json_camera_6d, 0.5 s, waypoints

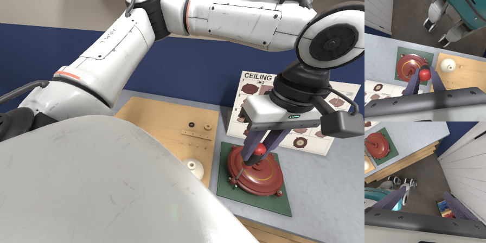R 401 238 -94, 0 70 72, 65 54 -53, 128. L 181 82 343, 1 71 71, -100 6 -5, 31. Base. Head 49 46. Camera 528, 0 -70 -72
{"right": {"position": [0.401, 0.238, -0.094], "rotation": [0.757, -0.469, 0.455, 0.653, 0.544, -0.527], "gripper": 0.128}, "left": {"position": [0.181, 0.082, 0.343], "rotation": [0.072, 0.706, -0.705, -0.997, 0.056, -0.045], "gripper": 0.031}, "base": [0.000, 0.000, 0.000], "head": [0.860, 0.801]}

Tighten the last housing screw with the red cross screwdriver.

{"right": {"position": [0.401, 0.238, -0.093], "rotation": [0.757, -0.469, 0.455, 0.653, 0.543, -0.527], "gripper": 0.128}, "left": {"position": [0.180, 0.084, 0.347], "rotation": [-0.813, 0.421, -0.403, -0.583, -0.582, 0.567], "gripper": 0.000}, "base": [0.000, 0.000, 0.000], "head": [0.858, 0.801]}
